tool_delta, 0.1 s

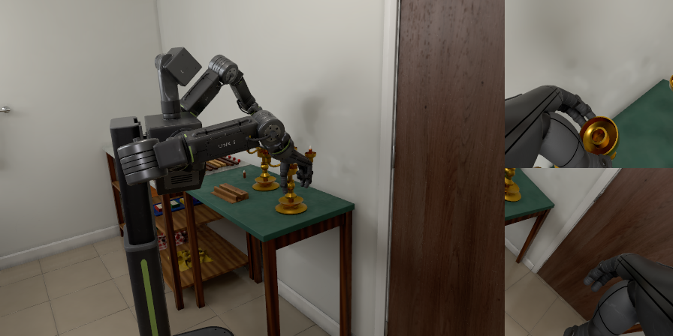R 90 363 998, 0 100 0, 79 0 61, 55, tips 13 5 105, 20 73 106, 5 73 105, -8 34 55, -17 33 50. L 68 411 1855, 11 95 -28, -92 -1 -40, 41, tips 13 -10 104, 20 -65 106, 5 -63 105, -9 -36 47, -18 -36 43. Base. Camera 695, -2 29 96, 100 6 0

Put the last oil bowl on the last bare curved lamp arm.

R500500500500500500500t500500500i500500500m500501500r500500500l500500500 L499496512500500501485t501485498i499508499m500505499r500501500l500500500 B500500500
